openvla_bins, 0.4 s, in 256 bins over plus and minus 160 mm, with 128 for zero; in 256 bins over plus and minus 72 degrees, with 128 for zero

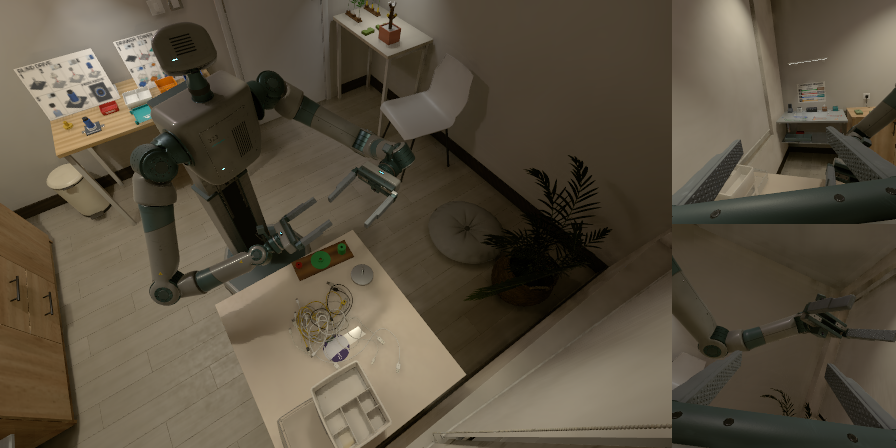R -56 -42 1102, 81 -58 -1, 42 60 -68, 128. L 40 -41 932, -66 68 -32, -75 -55 36, 128. Base. Camera 1290, -2 -56 -83

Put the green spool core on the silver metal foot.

157 131 180 129 108 139 255 128 128 128 128 128 128 255 128 128 128
